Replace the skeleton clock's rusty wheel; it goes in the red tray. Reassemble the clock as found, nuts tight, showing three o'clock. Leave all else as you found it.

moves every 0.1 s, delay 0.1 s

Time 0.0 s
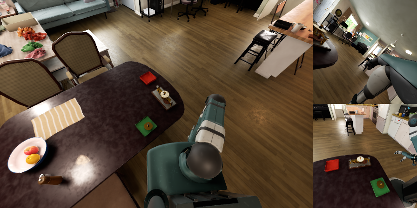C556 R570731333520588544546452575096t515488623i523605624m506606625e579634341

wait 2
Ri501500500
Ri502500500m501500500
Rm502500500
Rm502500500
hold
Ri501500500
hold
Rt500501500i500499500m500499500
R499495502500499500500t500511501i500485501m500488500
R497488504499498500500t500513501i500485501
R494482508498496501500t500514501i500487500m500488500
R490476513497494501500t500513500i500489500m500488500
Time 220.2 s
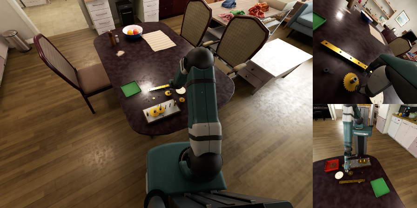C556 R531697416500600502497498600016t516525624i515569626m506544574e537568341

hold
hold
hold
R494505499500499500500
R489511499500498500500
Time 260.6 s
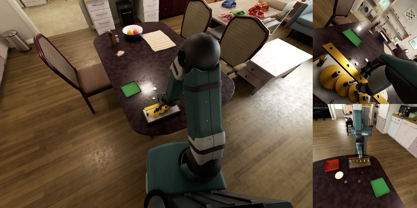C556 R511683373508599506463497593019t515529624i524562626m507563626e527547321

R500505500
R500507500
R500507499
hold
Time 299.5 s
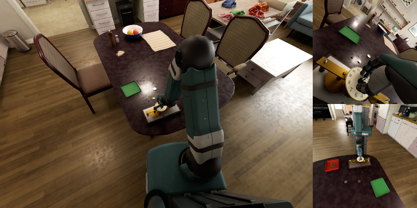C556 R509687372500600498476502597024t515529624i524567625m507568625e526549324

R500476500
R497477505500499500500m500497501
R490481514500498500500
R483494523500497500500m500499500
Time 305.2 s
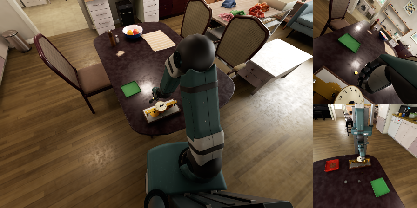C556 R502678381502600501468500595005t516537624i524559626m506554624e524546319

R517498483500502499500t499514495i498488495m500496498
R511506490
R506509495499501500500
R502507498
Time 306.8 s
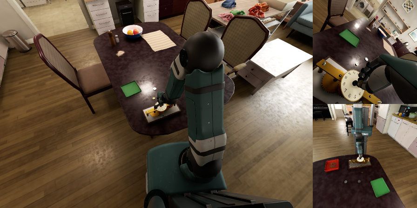C556 R509680372503600500471500596005t515537623i525557625m506555625e527544318

R502501501500500500500
hold
R500500501
R500501501
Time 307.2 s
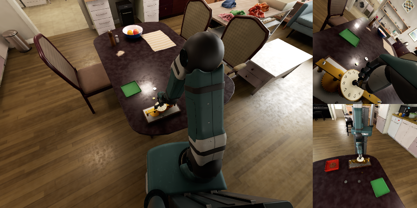C556 R509680373503600501471500596005t515537623i525557625m507555625e527544318

R499502500
hold
R500502500
hold
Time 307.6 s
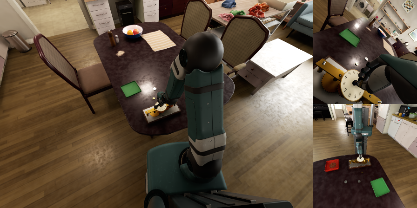C556 R509681373503600501471500596005t515537623i525557625m507555625e527545318

hold
hold
hold
R500502500
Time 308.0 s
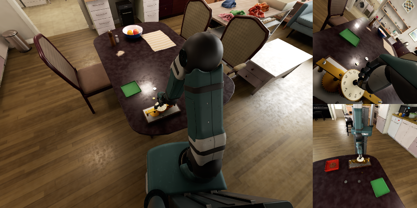C556 R509681373503600500471500596005t515537623i525557625m507555625e527545319

R501504500
R502505500
R502505500t502514495m499494497
R502504500
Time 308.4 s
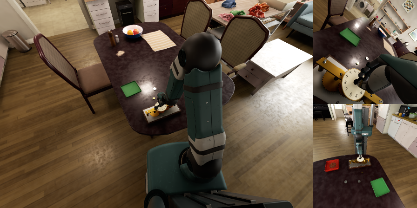C556 R510683372503600501471500596005t515537623i525557625m507555625e527546320

R501503501
R499502500
R497501500
R500501501t501511497m500497499
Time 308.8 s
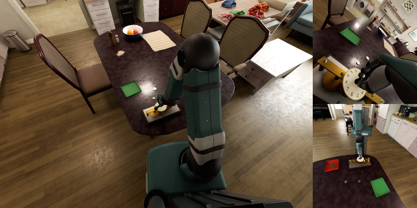C556 R509684372503600500471500596004t515536624i525557625m506554624e526547321

R502500502t501513496
R500500502t502515495m500496498
R498501501
R500501501
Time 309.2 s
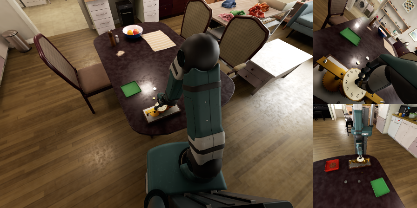C556 R509684373503600500471500596005t515536624i525556625m506554624e526547321

R501501502
hold
R500502501
hold
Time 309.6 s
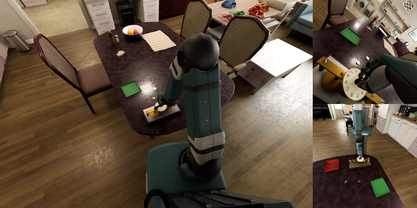C556 R509684373503600501471500596005t515536624i525556625m506554624e526547321

R500502500
hold
hold
R502500500
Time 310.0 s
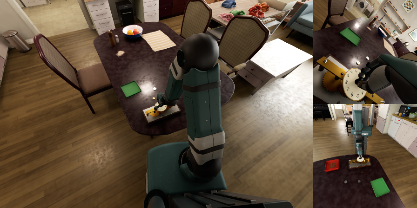C556 R509684373503600501471500596004t515536624i525556625m506554624e526547321

R503498499
hold
R501500500
R499501500i496488496m500496499
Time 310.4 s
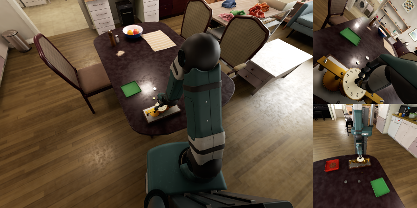C556 R510684372503600501471500596004t515537624i525557625m506554624e527546321

R498500500
R500500501t501512496i497489496m501497499
R502501502t501510497i498490496m501498499
R500501501
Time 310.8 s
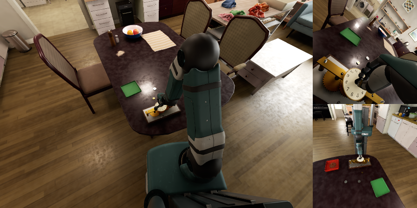C556 R509684372503600500471500596005t515536624i525557626m506554625e526547321

R498501500t500513496i497489496m500498499
R500500501t500511496i497491496
R502500502t501513496i497490496
R501501501t501514495m500497498
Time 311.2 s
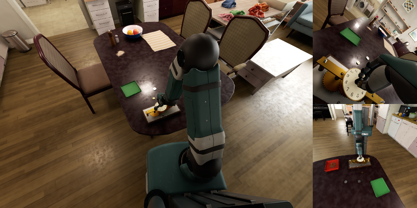C556 R509684373503600500471500596005t515535624i525557625m506554625e526547321

R500502500t501516495i497489496
hold
Rm500497499
hold
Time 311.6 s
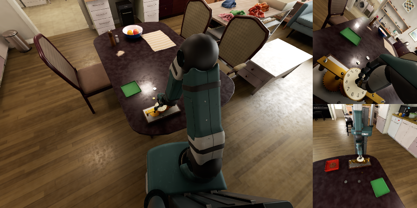C556 R509684372503600500471500596005t515536624i525557625m506554625e526547321

hold
R500501501
R500502501
R500503501
R500504501
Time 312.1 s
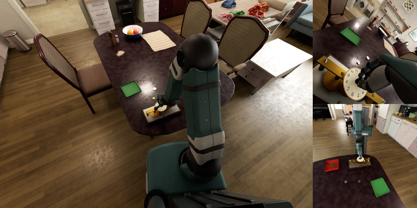C556 R509685372503600500471500596005t515536624i525557625m506554625e526547322

hold
hold
hold
R500500500
hold
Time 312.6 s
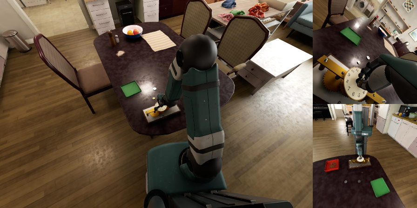C556 R509685373503600500471500596005t515536624i525557625m506554625e526548322

hold
hold
R500500500
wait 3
Rt501511496i497492497m500498499
R500501501t500503499i499498499m500499500
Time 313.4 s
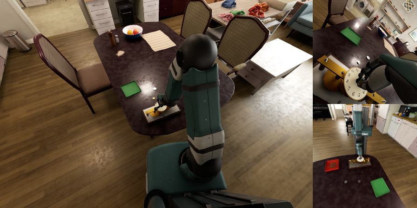C556 R509685372503600501471500596005t515536624i525557625m506554625e526548322

Rt500499500i500501500m500501500
R500501501t500497500i500503500m500504500
Rt500495500i500505500m500508500
Rt500493500i500508500m500511500
